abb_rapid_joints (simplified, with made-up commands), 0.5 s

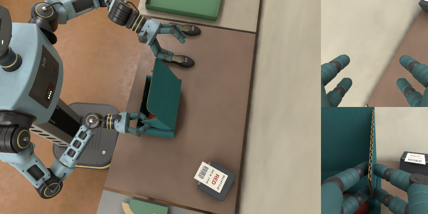R joints 5 31 -52 127 -56 -62 163, 490 -98 147, 100 1 -4, 1 -100 0, 0, tips 19 -9 132, 19 5 126, -19 5 125, -19 -10 128. L joints 66 48 -44 121 44 -70 74, 583 131 365, 87 -31 -38, -49 -41 -77, 66, tips 19 41 131, 19 -41 131, -19 -41 131, -19 41 131. Torso joints 646. Base. Camera 610 -378 1158, -7 33 -94, 100 9 -4
T_ROB_R: MoveAbsJ [5.5,31.3,-51.9,127.0,-55.8,-61.8,163.4], v10, fine, tool0;
T_ROB_R: g_MoveTo 0.0;
T_ROB_R: Set_thumb [19.1,-8.9,131.9];
T_ROB_R: Set_index [18.6,4.6,125.6];
T_ROB_R: Set_middle [-18.6,4.7,125.1];
T_ROB_R: Set_ring [-18.6,-9.8,128.5];
T_ROB_L: MoveAbsJ [65.6,47.6,-43.7,120.9,43.9,-70.3,74.5], v10, fine, tool0;
T_ROB_L: g_MoveTo 65.8;
T_ROB_L: Set_thumb [18.8,41.0,130.9];
T_ROB_L: Set_index [18.6,-41.0,131.1];
T_ROB_L: Set_middle [-18.6,-40.8,131.0];
T_ROB_L: Set_ring [-18.6,40.9,131.2];
Set_torso [645.8];
Set_base [0.0,0.0,0.0];

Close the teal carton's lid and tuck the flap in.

T_ROB_R: MoveAbsJ [5.4,31.3,-51.9,126.8,-56.1,-61.7,164.0], v10, fine, tool0;
T_ROB_R: Set_thumb [19.1,4.2,125.8];
T_ROB_R: Set_index [18.6,-2.6,122.3];
T_ROB_R: Set_middle [-18.6,-4.1,120.4];
T_ROB_R: Set_ring [-18.6,-4.4,126.2];
T_ROB_L: MoveAbsJ [78.5,30.9,-51.6,112.7,52.9,-81.6,60.7], v300, fine, tool0;
T_ROB_L: g_MoveTo 65.6;
T_ROB_L: Set_thumb [18.8,41.4,131.0];
T_ROB_L: Set_index [18.6,-41.5,131.0];
T_ROB_L: Set_middle [-18.6,-41.1,131.0];
T_ROB_L: Set_ring [-18.6,40.7,131.3];
Set_base [0.1,0.0,0.0];
